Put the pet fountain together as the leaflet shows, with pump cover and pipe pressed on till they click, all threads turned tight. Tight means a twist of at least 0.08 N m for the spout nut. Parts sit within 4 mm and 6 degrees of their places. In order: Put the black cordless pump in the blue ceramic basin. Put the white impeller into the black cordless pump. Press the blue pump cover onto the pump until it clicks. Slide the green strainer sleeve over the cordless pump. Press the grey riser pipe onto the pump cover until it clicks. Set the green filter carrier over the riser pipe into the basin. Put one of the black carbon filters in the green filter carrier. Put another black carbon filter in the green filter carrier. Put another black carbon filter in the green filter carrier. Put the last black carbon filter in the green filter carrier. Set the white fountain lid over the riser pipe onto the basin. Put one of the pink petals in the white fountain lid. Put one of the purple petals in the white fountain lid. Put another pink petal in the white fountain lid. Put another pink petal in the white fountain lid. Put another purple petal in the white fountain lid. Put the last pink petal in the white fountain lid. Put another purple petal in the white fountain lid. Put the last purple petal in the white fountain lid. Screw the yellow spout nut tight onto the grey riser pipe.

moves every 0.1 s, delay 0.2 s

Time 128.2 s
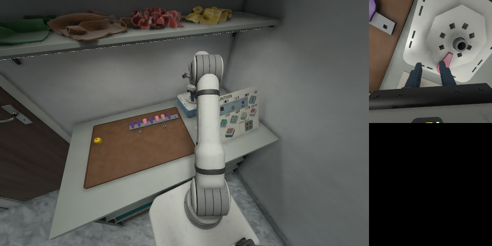C547 R516641436503600498550500586035e518547352

R472508493500456498500
R471509494500456498500
R471509494501455498500
R471510494501455498500
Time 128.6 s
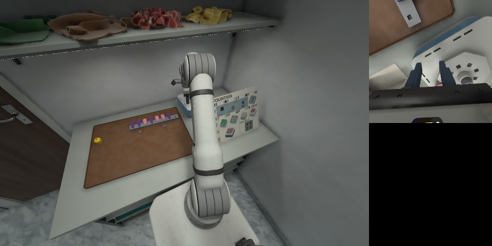C547 R503645433507600501483501598035e510546350

R471510494501456498500
R471511494501456498500
R471511494502456498500
R470511494502456499500
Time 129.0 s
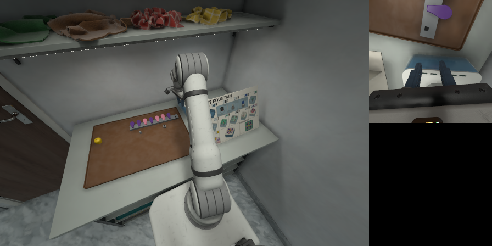C547 R492649431508599506433501575035e506545348

R469511494502456500500
R470513494503456500500
R472515494503458500500
R474515495502462500500
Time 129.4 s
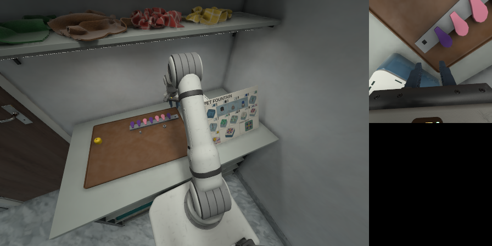C547 R480654429503599513402500521035e501544346

R479516496501470500500
R485517497501479500500
R492516497501488501500
R497511499
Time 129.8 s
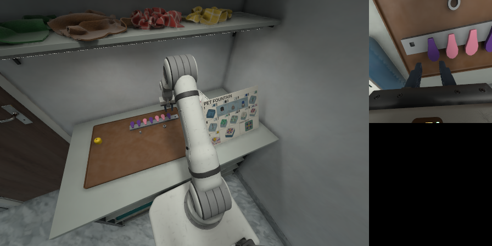C547 R470660427496599515404500473035e497546347

R500506500
R500502500500500500500
hold
hold
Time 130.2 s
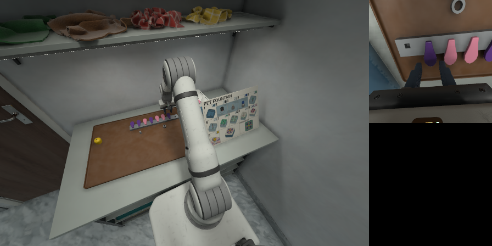C547 R469664426494599516406500466035e496548348

R500504498
R500508498
R500513498
R500513500500500500465
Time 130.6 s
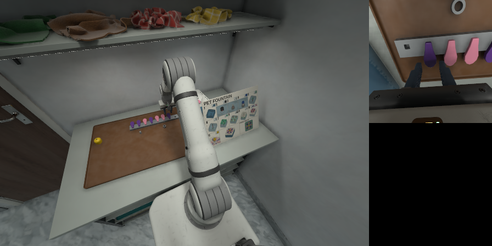C547 R469666426494599516406500466035e496549349

R500508500
R500502500
hold
hold
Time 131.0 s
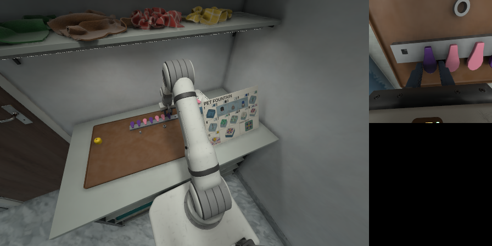C547 R469670426494599516406500466029e495550350

hold
R501498500
R501488500
R502476501
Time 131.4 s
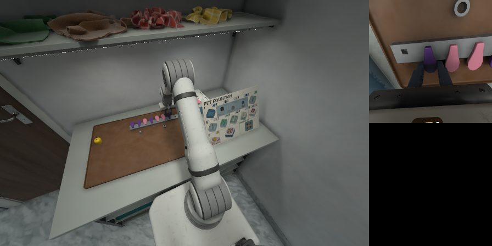C547 R469669426494599516406500466027e495550350

R507463506500502500500
R516456513500505500500
R528457523500510500500
R538462531500513500500
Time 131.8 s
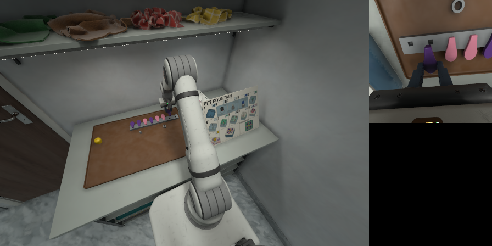C547 R471659427494599516405500468027e497546347

R544468536500515500500
R547472538500516500500
R548475539500517499500
R549477539500517499500
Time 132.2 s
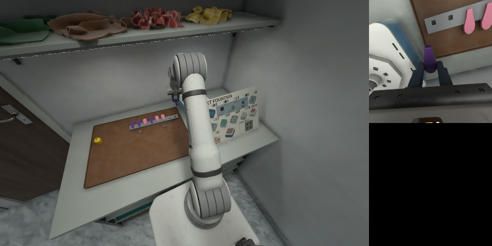C547 R486644440497599516401499486027e504545348

R549479540500517500500
R549482540501517500500
R547488538501516500500
R543495535501515499500
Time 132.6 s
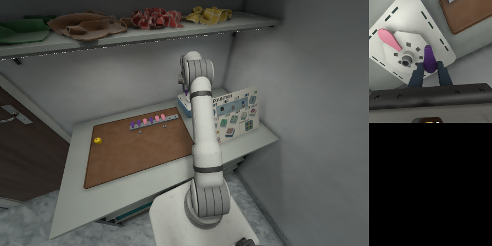C547 R506634456501599516400500510027e512552356

R534507527500511499500
R523518518500508500500
R512523510
R505522504501502500500
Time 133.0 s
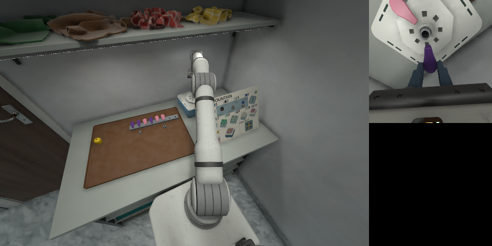C547 R522634469505599515404500528027e519569366

R501516501
R500509500
R500503500
hold
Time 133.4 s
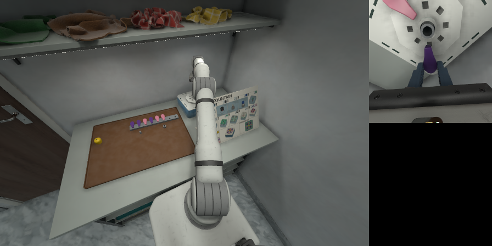C547 R524642471505599516405500531027e521575369

hold
hold
R499502500
R499505501
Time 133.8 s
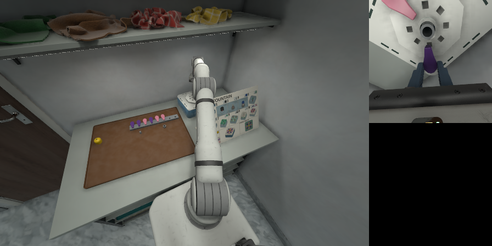C547 R524643471505599516405500531027e521575369

R499509501
R499510500
R500511499
R500510499
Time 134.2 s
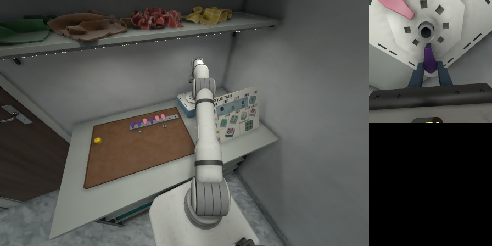C547 R524646471505599516405500531027e521576369

R500507500
hold
R500501500
hold
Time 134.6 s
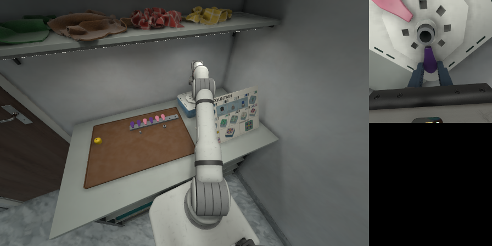C547 R523649471505599516405500531027e521577370

R500501500500500500510
R500501500500500500508
hold
hold
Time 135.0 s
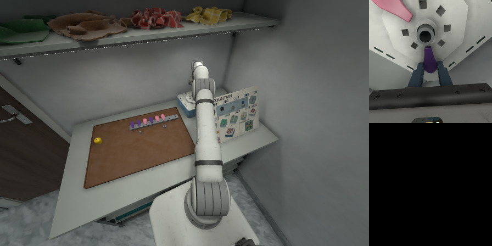C547 R523649471505599516405500531027e521577370

R500498500
R500488500
R499476499
R494468495500499500500
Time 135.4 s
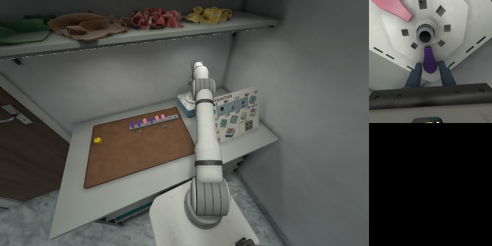C547 R523649471505599516405500531035e521577370

R486469489500496500500
R471480479500492500500
R459492470500488500500
R450504463500486500500
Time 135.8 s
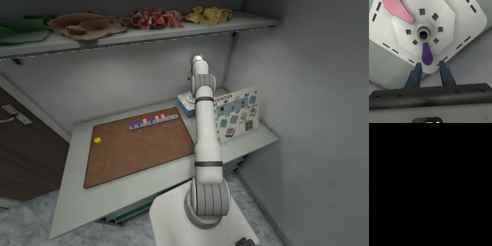C547 R520637468505599516404500528035e519571367

R447511461500484500500
R446515460499484500500
R446517460499485500500
R447519460500485500500
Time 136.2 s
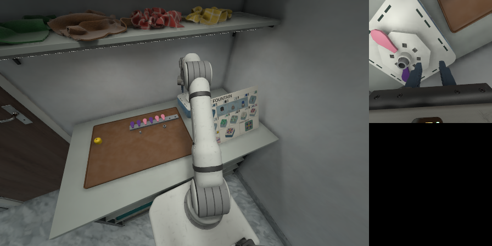C547 R499639454501599517400500507035e511554357

R448520460500484500500
R448521461500485500500
R449523463499485501500
R453527466499487501500
